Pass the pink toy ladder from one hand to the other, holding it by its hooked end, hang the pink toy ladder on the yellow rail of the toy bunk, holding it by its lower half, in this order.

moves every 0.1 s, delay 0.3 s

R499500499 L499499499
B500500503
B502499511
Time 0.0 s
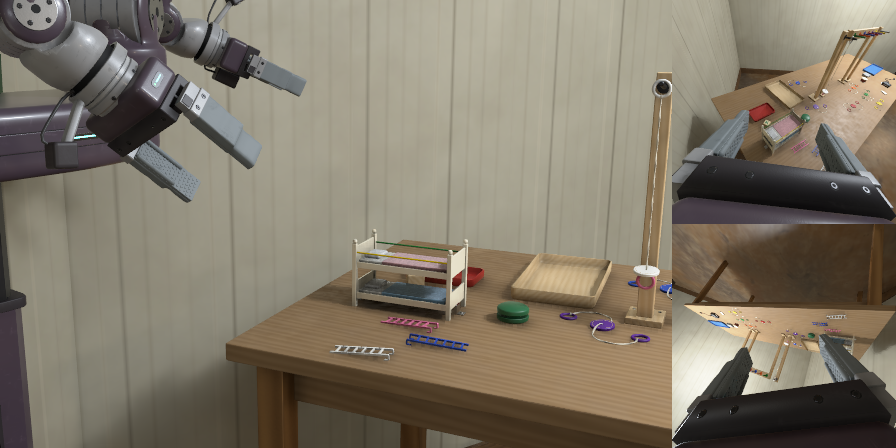C513 R473537455568566532431543558094e409434442 L483522593584543533534504406094e432432553

B504498522
R500499499 B505498534
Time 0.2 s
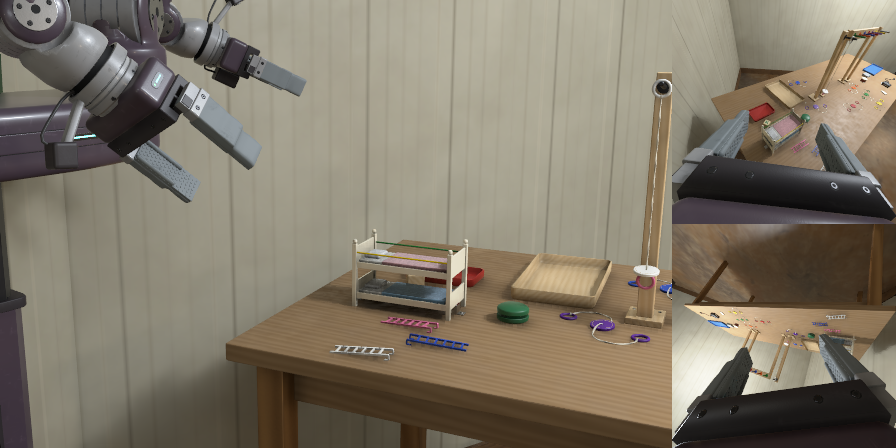C513 R473537455568566532431543558094e409434442 L483522593584543533534504406094e432432553

B507497544
B509496552
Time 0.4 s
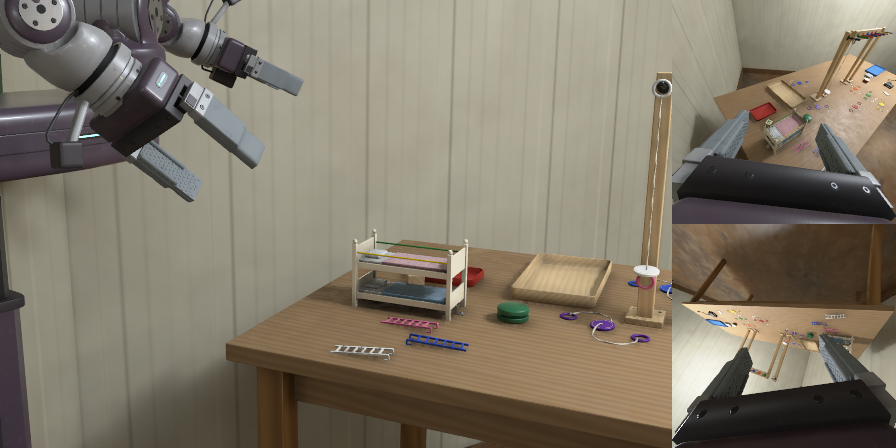C513 R474537457567566533430543557094e410434442 L481522595583543534536504407094e432432554

B510496561
B510496568
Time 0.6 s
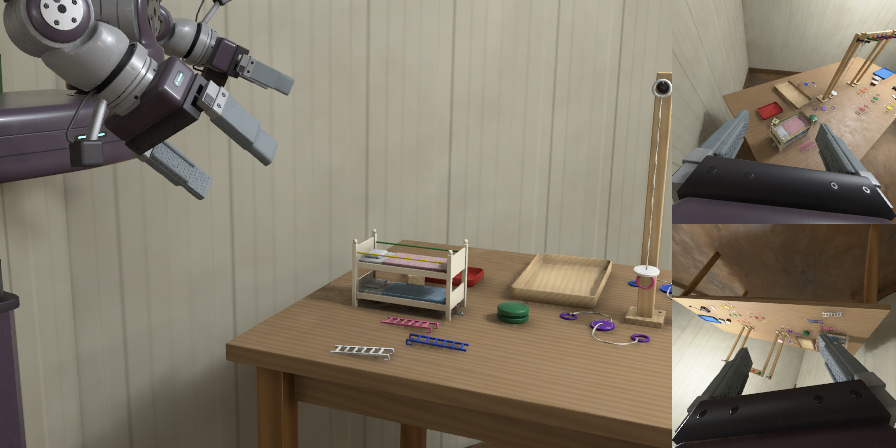C513 R476537459566566536427543554094e414434442 L478522597582543538540504409094e429432555

B511495572
B512495576
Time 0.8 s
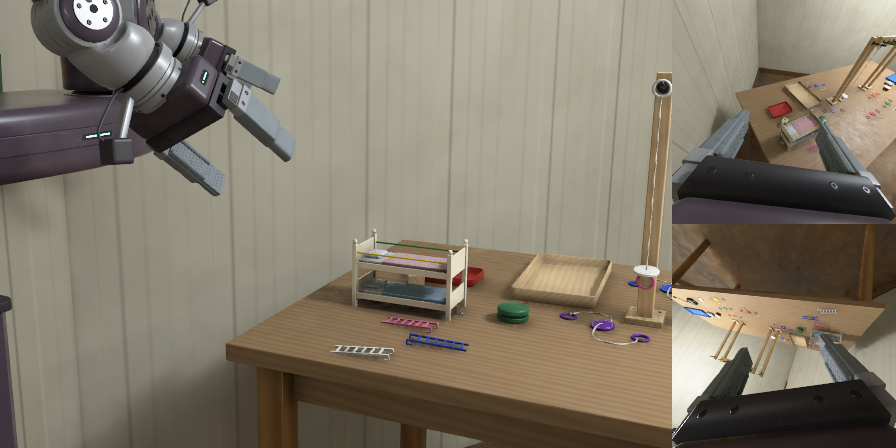C513 R481537466562566542422543546094e419434442 L468522604578543546549504413094e426432556

B513495578
B513495578
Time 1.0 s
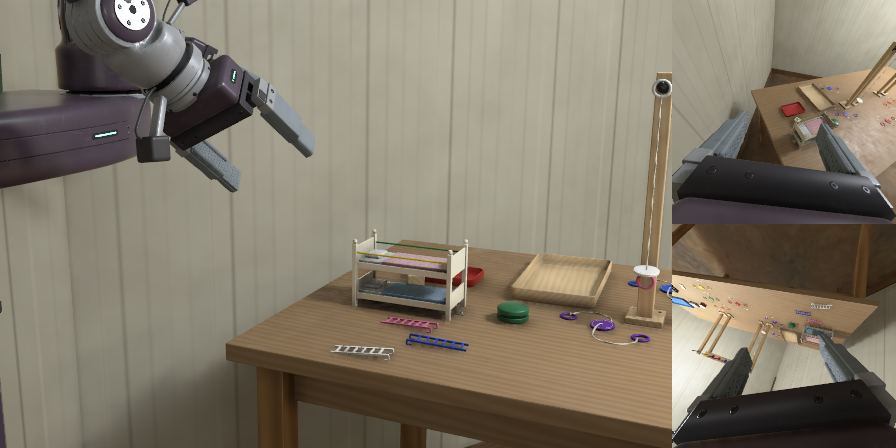C513 R485537474557566549418543537094e425434443 L458522609572543554558504419094e421432557

B512495576
B511496573
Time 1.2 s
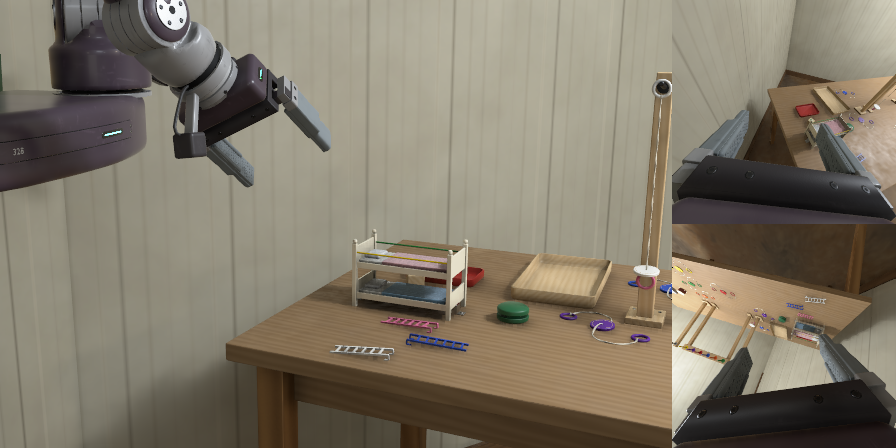C513 R489537483551566555414543528094e433434446 L445522614565543562567504426094e415432558

B511496567
B510496560
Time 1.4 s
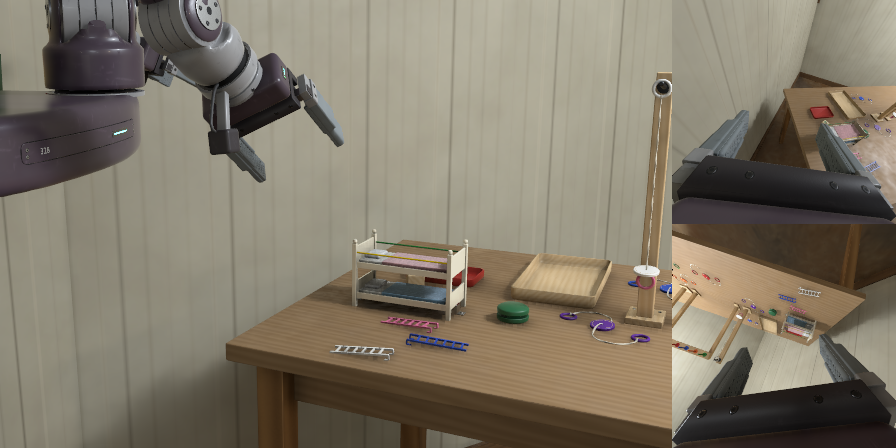C513 R491537492544566561411543517094e440434449 L433522617558543569576504435094e409432558

B508496553
B507497544
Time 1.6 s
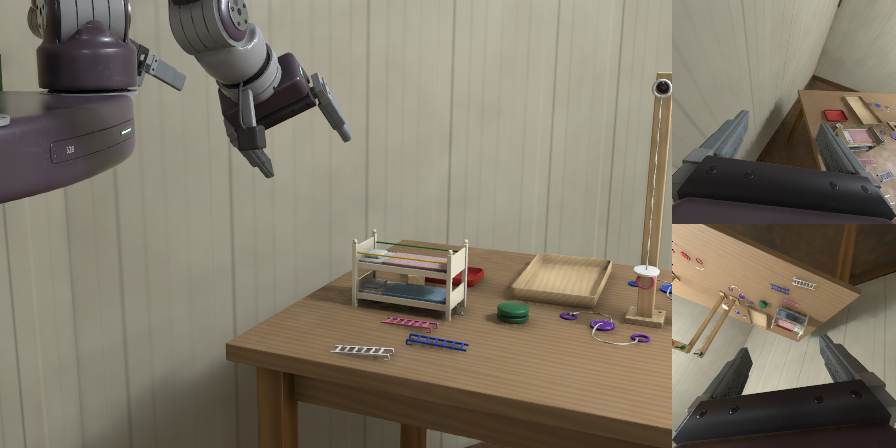C513 R493537499539566564410543510094e447434452 L424522619552543574581504441094e403432558

B506498534
B504498523
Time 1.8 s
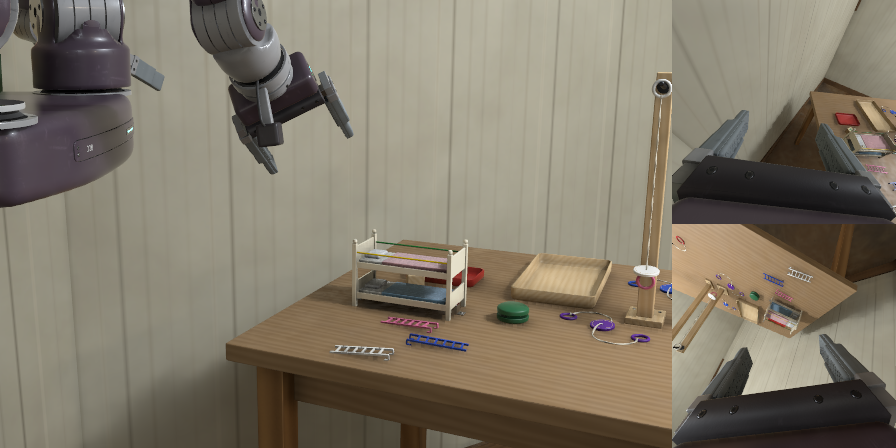C513 R493537507532566568410543501094e452434456 L413522620544543579586504449094e399432557

B502499512
hold
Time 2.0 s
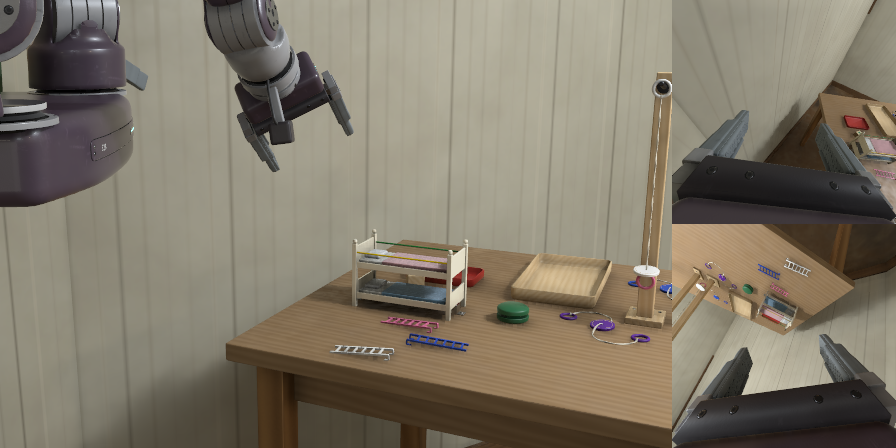C513 R493537512528566570410543495094e455434459 L405522619539543581589504455094e395432556

B500500501
B500500503
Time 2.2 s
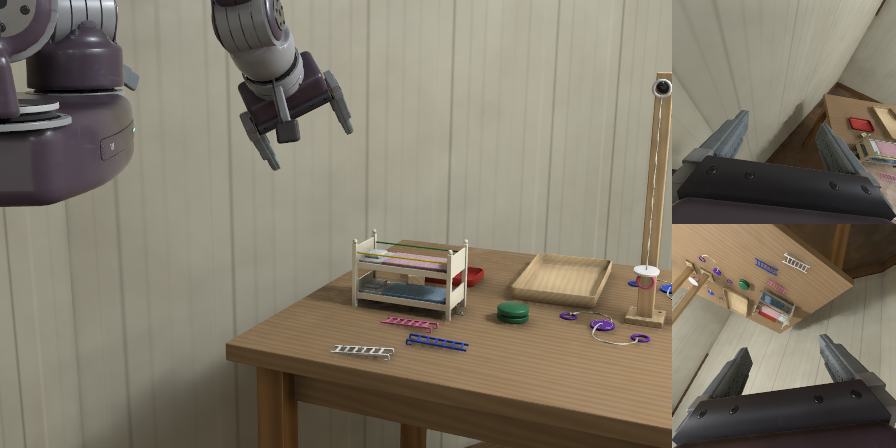C513 R493537516525566571410543491094e457434461 L401522619535543583591504459094e394432555

B500500505
B501499507
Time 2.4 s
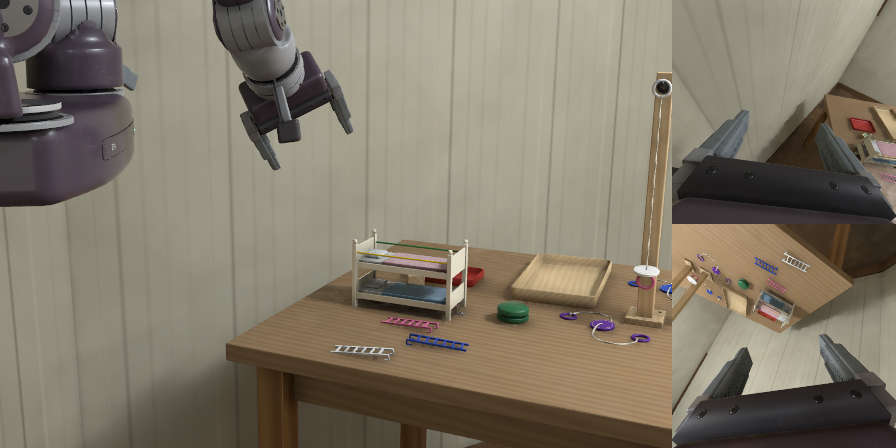C513 R493537516524566571410543491094e458434461 L401522619535543583591504460094e393432555

B502499508
B502499509
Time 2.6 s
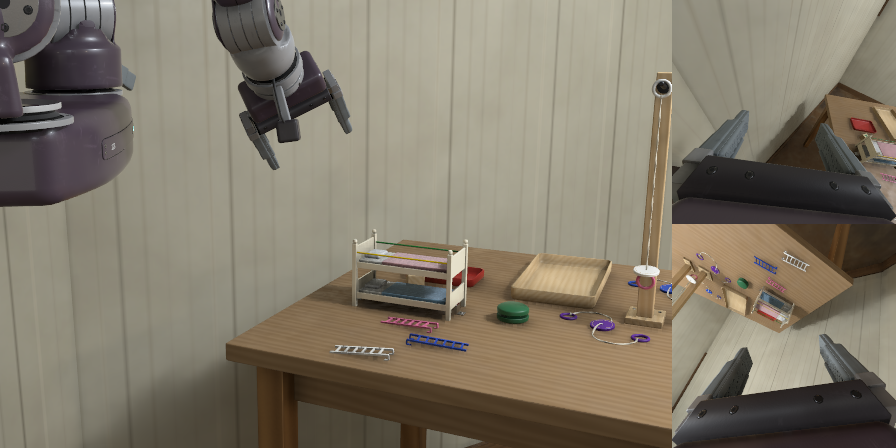C513 R492537517524566571410543490094e458434461 L400522619534543583592504460094e393432555

B501499511
B502499513
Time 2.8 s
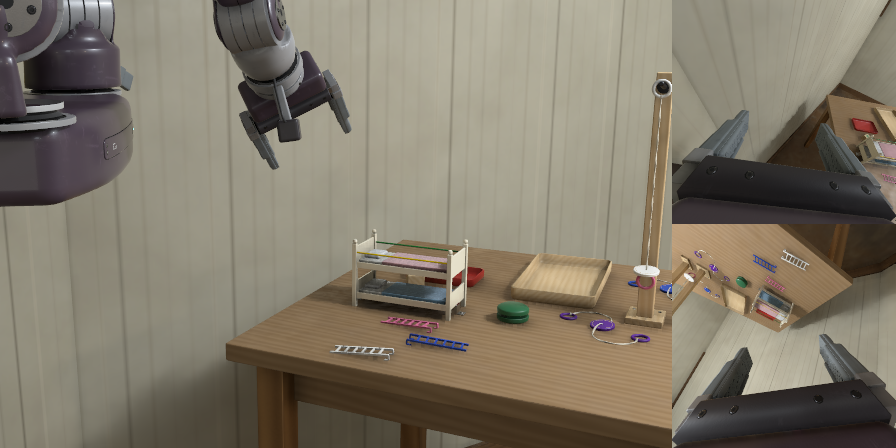C513 R492537518523566571410543489094e458434462 L398522619533543584592504461094e393432555

B502499514
B502499514
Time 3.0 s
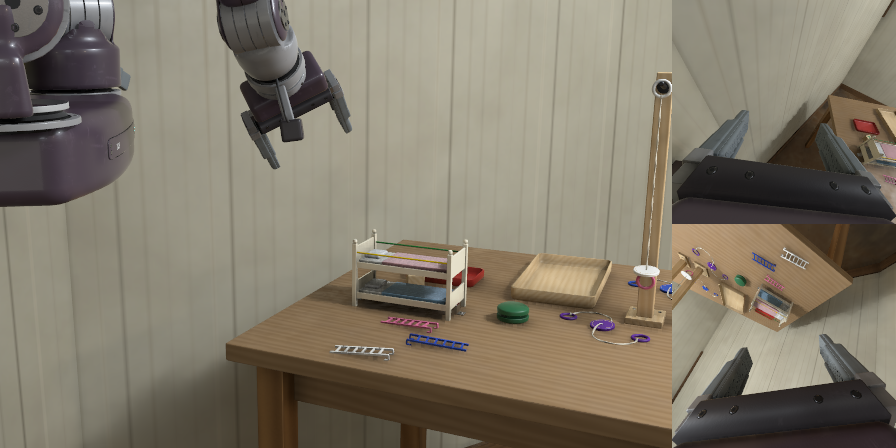C513 R493537519522566572411543488094e459434462 L397522619532543584593504463094e392432554

B502499515
B503499516
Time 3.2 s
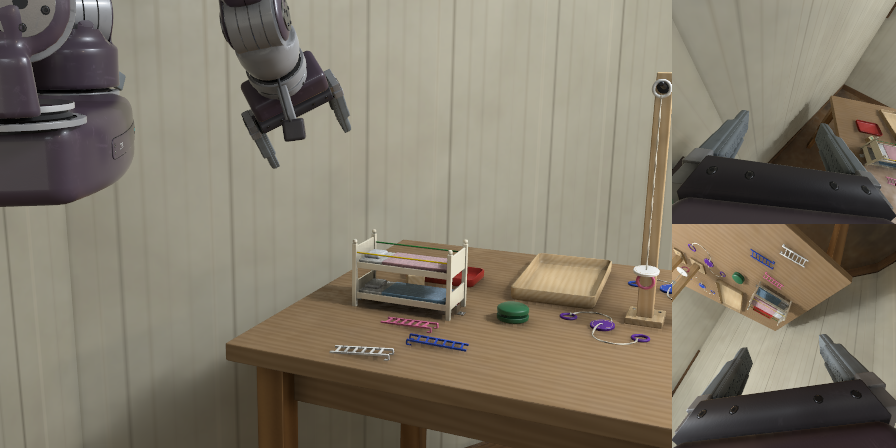C513 R492537520521566572411543486094e460434463 L394522618530543585593504465094e391432554

B503499517
B503499517
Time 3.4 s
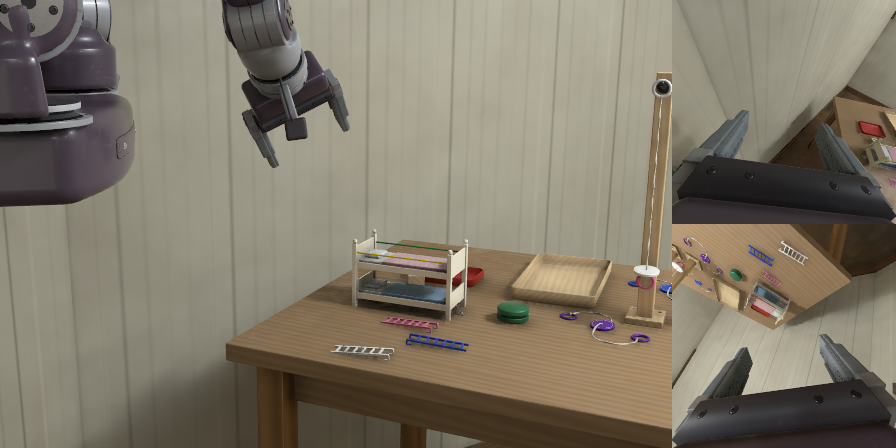C513 R492537522519566572411543484094e461434464 L392522618529543586594504467094e390432554

B503499517
B502499517
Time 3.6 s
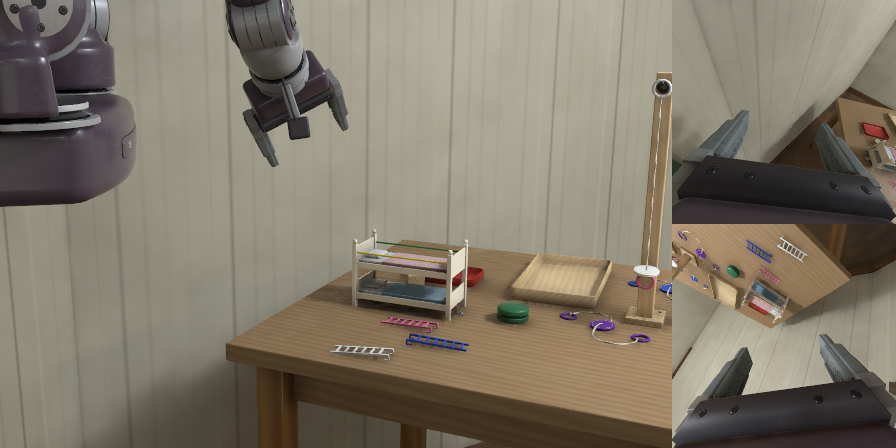C513 R491537524517566573412543482094e462434466 L389522617526543586595504469094e389432553

B502499518
B503499517
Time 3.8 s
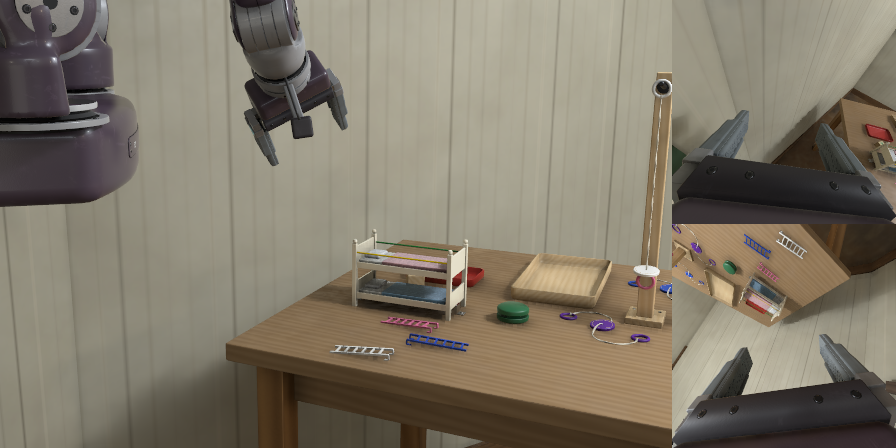C513 R491537527515566573412543479094e463434467 L387522617524543587596504471094e388432553

B503499516
B502498516
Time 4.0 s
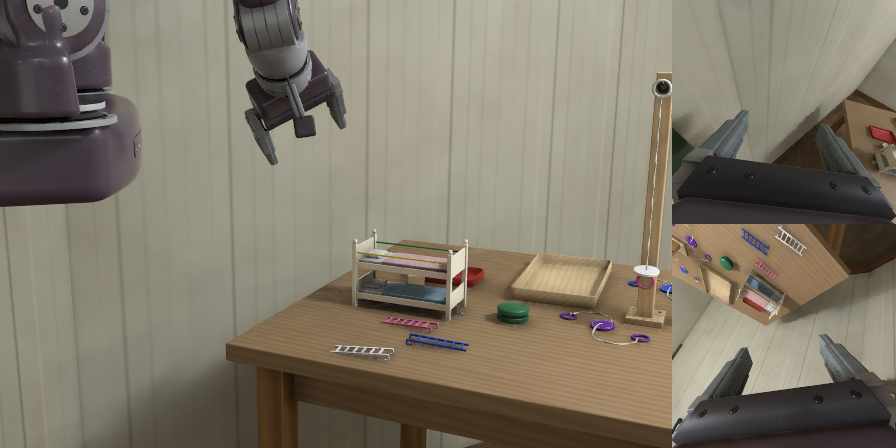C513 R490537529513566574413543477094e464434468 L384522616522543588596504474094e387432552

R501500499 B502498515
B503499514
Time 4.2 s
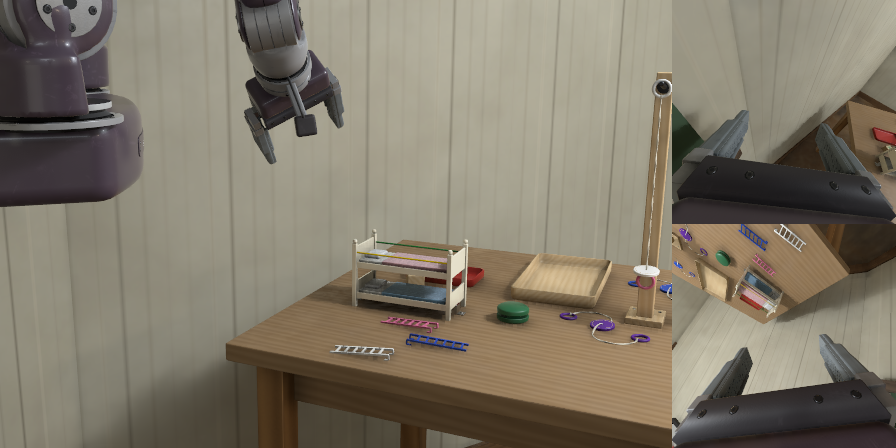C513 R490537531511566574413543475094e465434470 L381522615520543588597504477094e386432551

B502499514
B502499513
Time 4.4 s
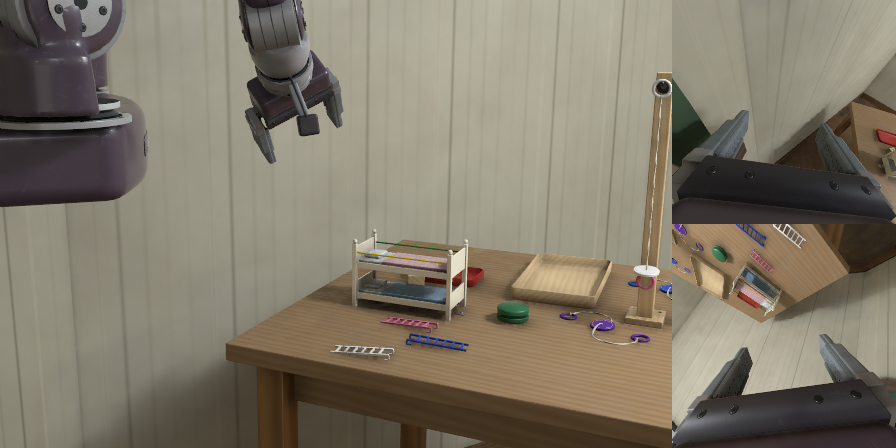C513 R489537533510566574414543473094e466434471 L378522615517543588598504479094e384432551

B502500511
B502500509
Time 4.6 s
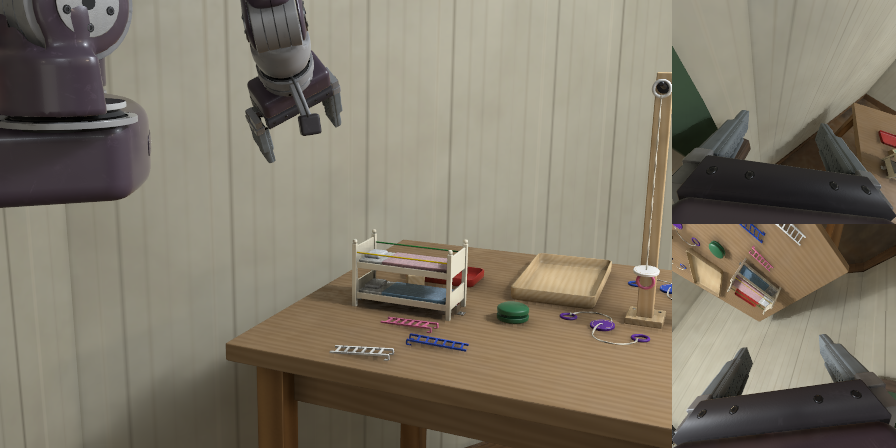C513 R489537534508566575415543471094e467434472 L376522614516543589598504481094e384432550

B501499508
B501499506
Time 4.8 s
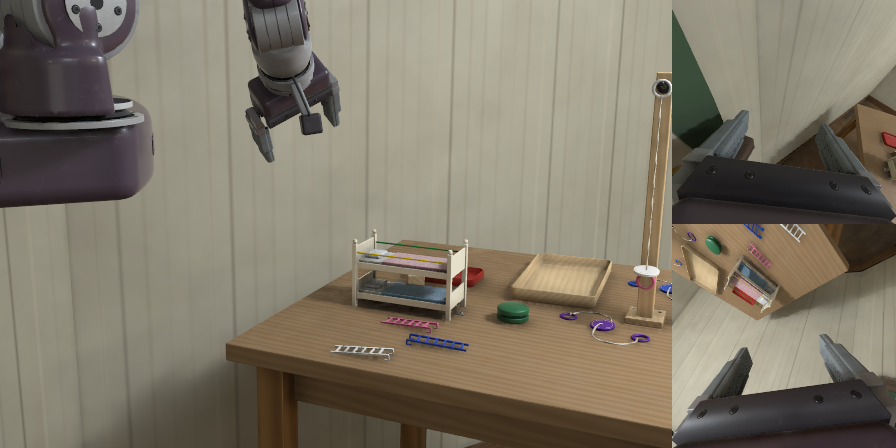C513 R488537536507566575415543469094e468434473 L374522613514543589598504483094e383432549

B501500504
B500500503
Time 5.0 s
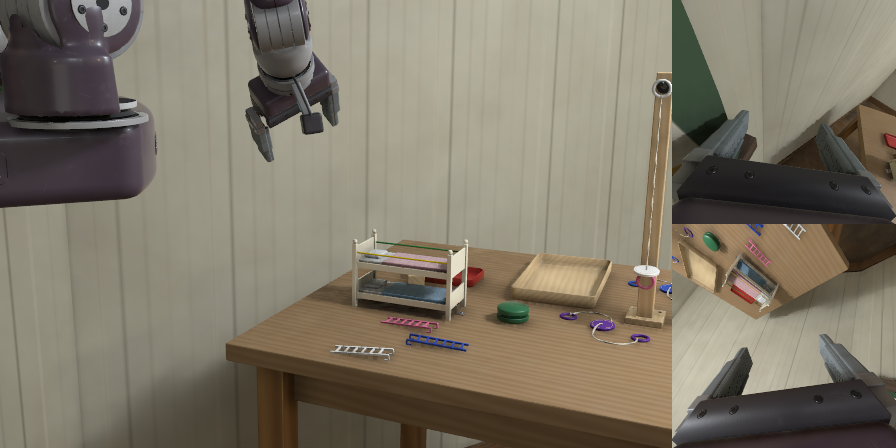C513 R488537537506566575416543468094e468434474 L373522613513543589599504484094e382432549

hold
B500500501
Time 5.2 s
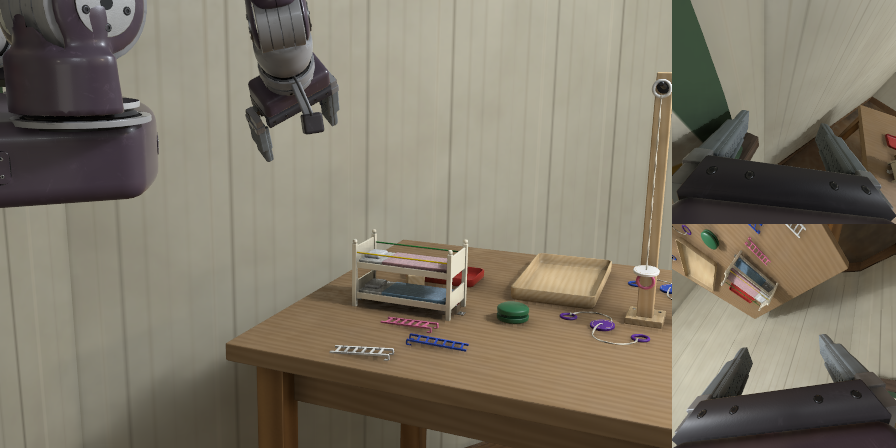C513 R488537537505566575416543467094e469434475 L372522612512543589599504485094e382432549

B501500502
B501500504
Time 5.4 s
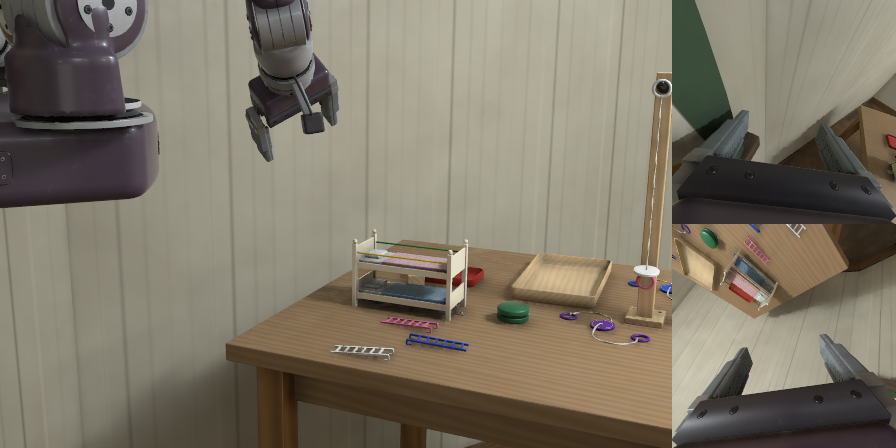C513 R488537538505566575416543467094e469434475 L371522612512543589599504485094e382432549

B501499505
B501499506
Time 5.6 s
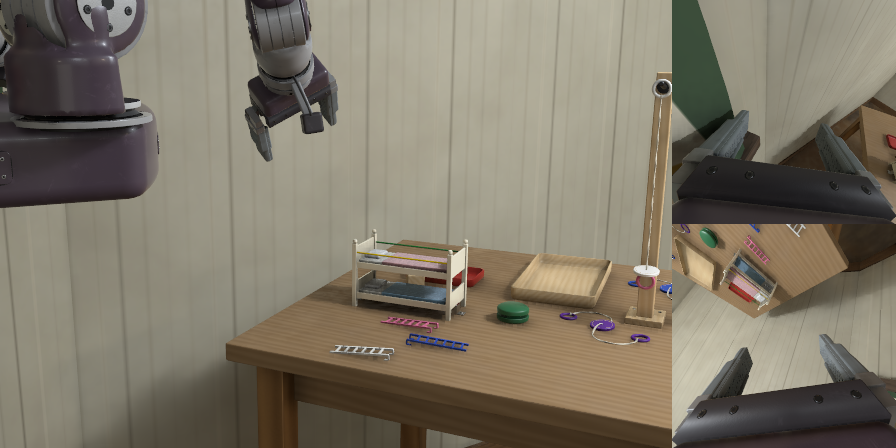C513 R487537538505566575416543467094e469434475 L371522612511543589599504486094e381432549

B501500507
B501500508
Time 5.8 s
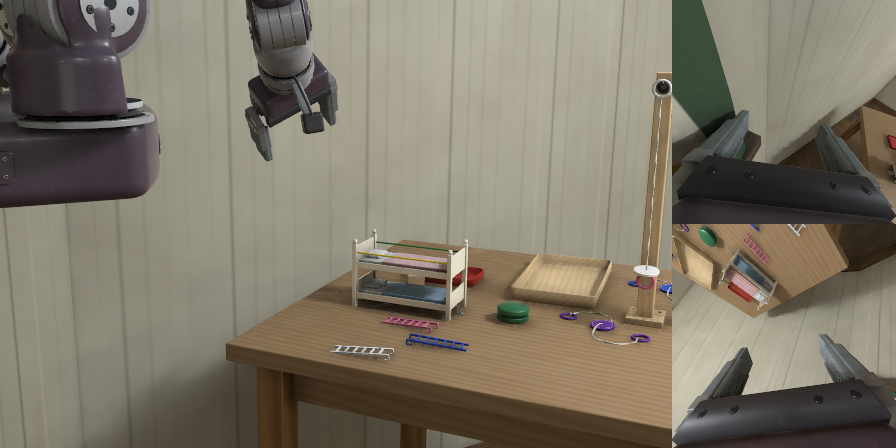C513 R487537538504566575416543466094e469434476 L370522612511543590599504486094e381432548

B501499508
B501499507
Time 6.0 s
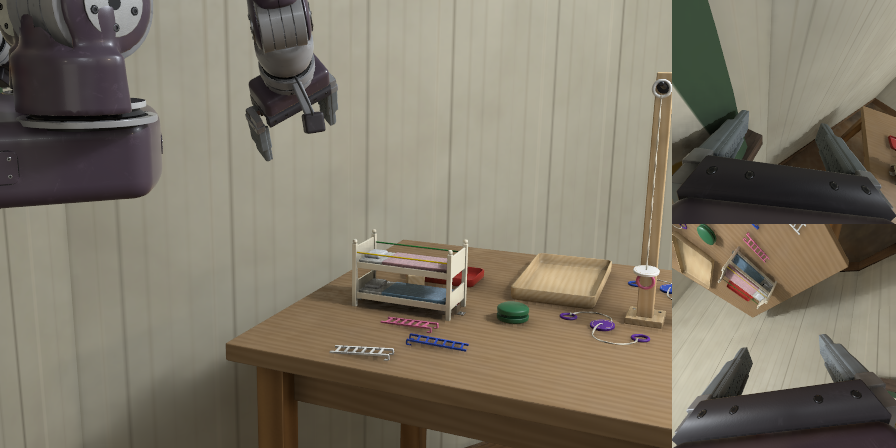C513 R487537539503566575417543466094e469434476 L369522611510543590599504487094e381432548

B501500507
B501500507
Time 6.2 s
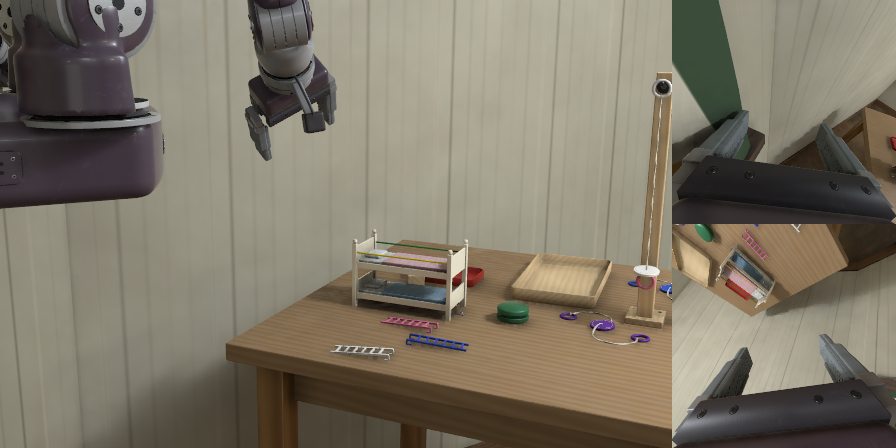C513 R487537540502566575417543465094e470434477 L368522611509543590599504488094e380432548

B501499505
B501499504
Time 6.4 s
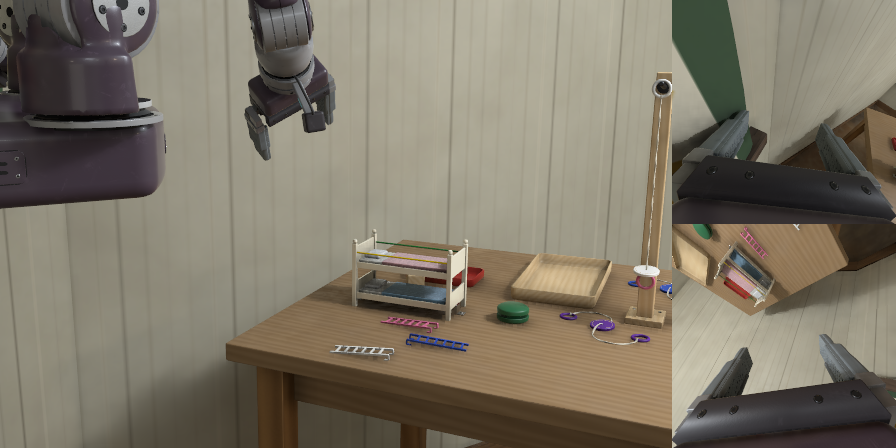C513 R486537541502566575417543464094e470434477 L367522610508543590599504490094e380432547

hold
hold
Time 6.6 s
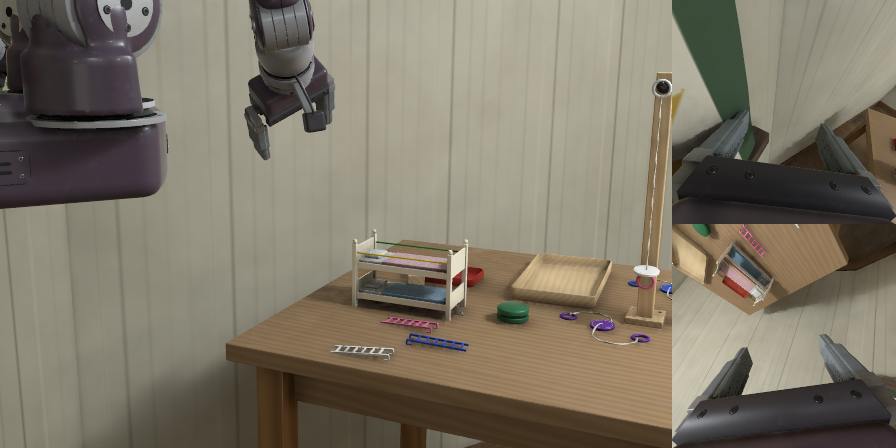C513 R486537542501566575418543463094e470434478 L366522610507543590599504491094e380432547

hold
hold
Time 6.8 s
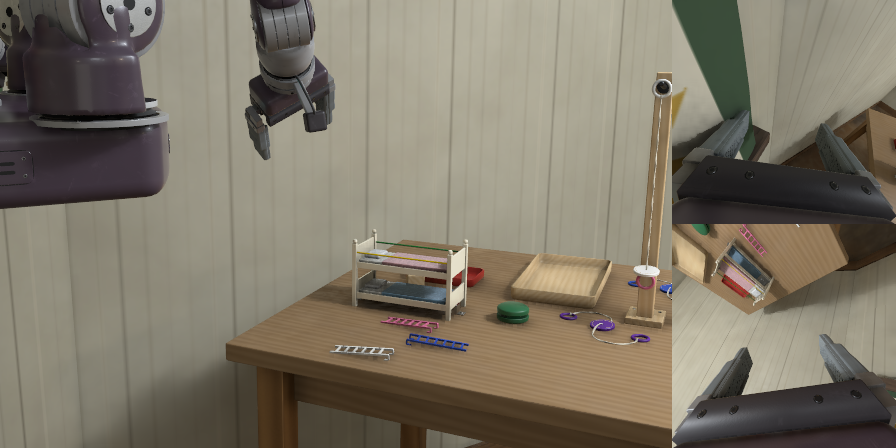C513 R486537542500566575418543462094e471434478 L366522610507543590599504491094e379432547

hold
hold
hold
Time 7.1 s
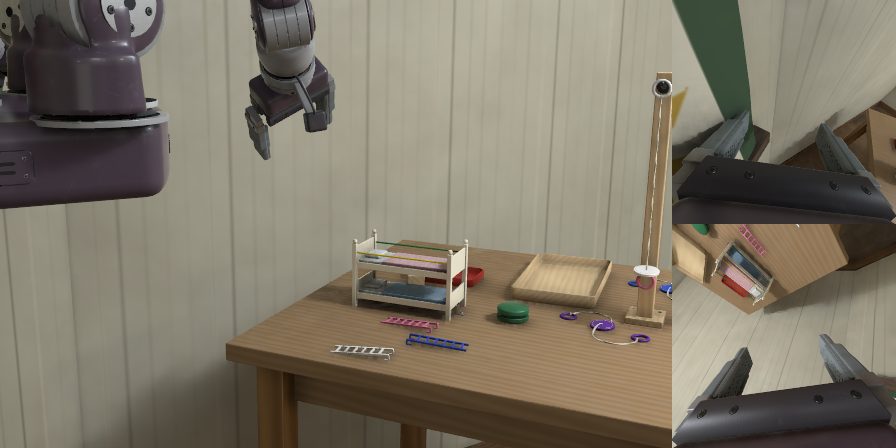C513 R486537542500566575418543462094e471434479 L366522610507543590599504491094e379432547

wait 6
L500499499
hold
hold
hold
hold
R504502495500497497494 L512501500499503500494
R508505491501494494488 L526504500498507500488
R512507488501492493500 L540506500497511501500e515501502
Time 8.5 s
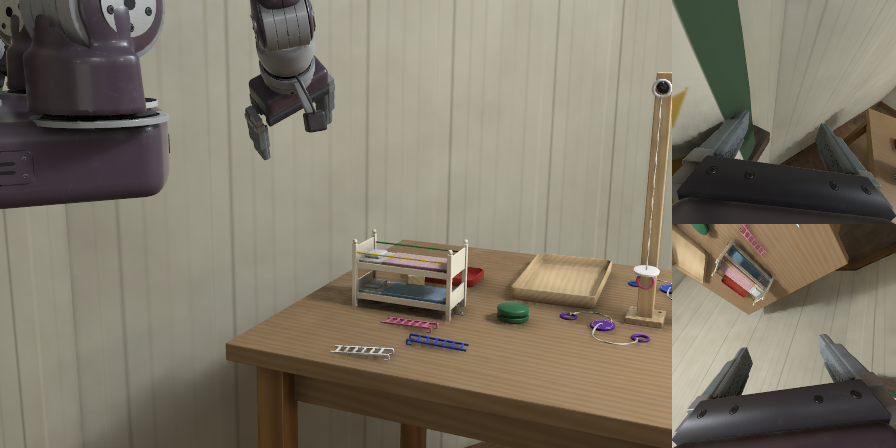C513 R486537542500566575418543462094e471434478 L366522610507543590600504491094e379432547

R514509487501490492494 L549508500496513501494
R515509486501489491500 L552509498495515501500
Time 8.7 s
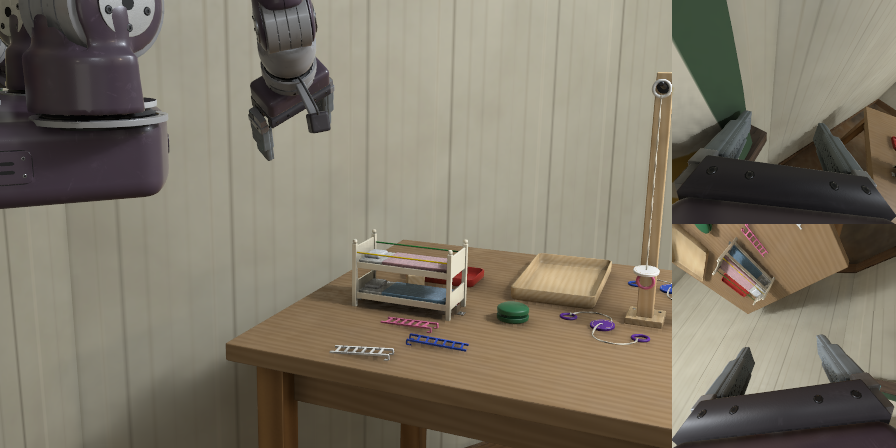C513 R486537541500566575420545461088e471435478 L367523610508544590599504489087e380432547

R514509486501489490494 L553509496495517501495
R513509486501490490500 L552509494496518501500
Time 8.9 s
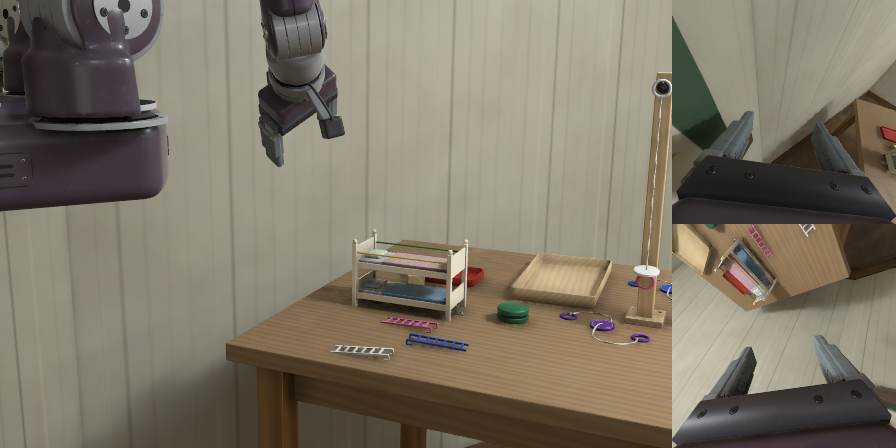C513 R489540538499565576426550455076e474436477 L378525611517547587598504479076e383432548

R513510486501490490494 L550509493496518501494
R514509486501490490500 L549510491496519502500
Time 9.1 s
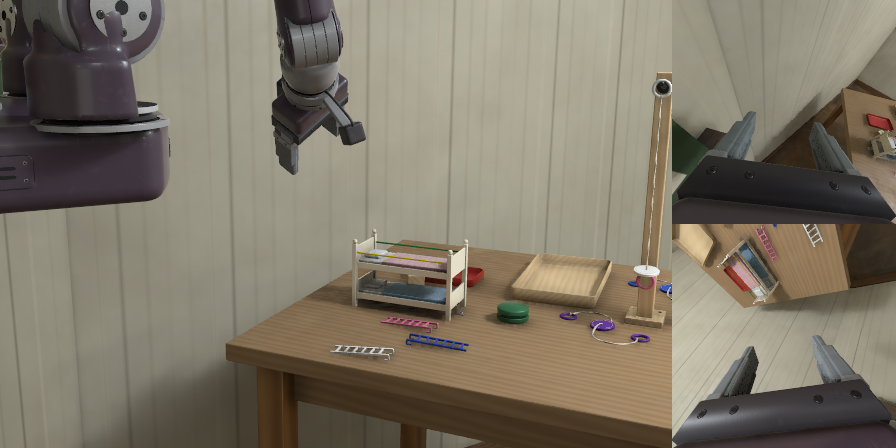C513 R492541536497565576432555451076e477438476 L387526611523549584596504471076e387432549

R513509485500490491495 L547510490496519502494
R514509485501490491500 L546510489496519502500
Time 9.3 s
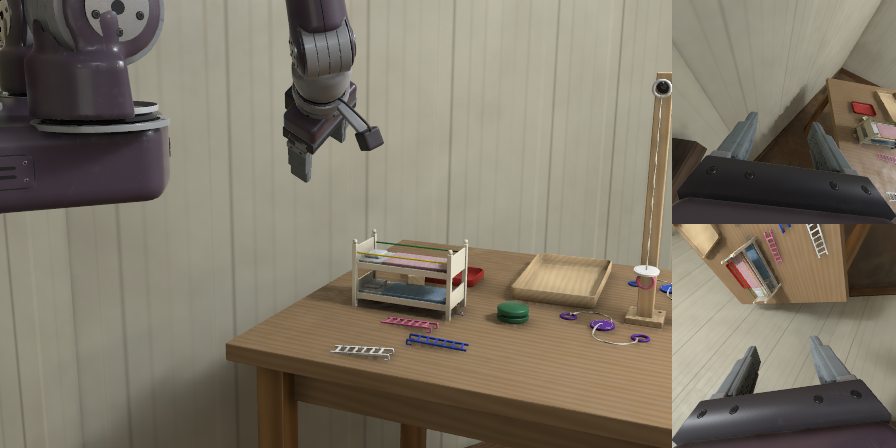C513 R495543533496564576441560446070e481440475 L399529610533552578591504459071e390432550

R514509486501490490494 L544510487497519503494
R513509486501490490500 L542510485497518503500
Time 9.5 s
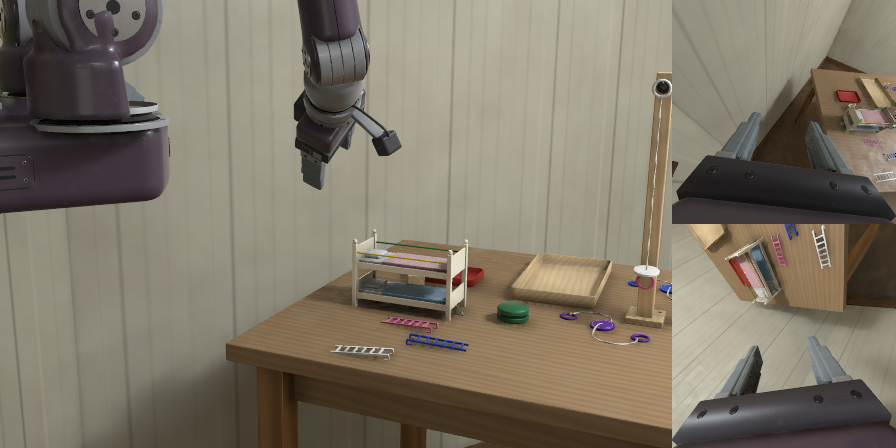C513 R499546530494564577452566441059e484443474 L412532608545556569582504443059e393432551

R513509485501489490495 L541510484497519503495
R513509486500489491500 L540510483497519503500
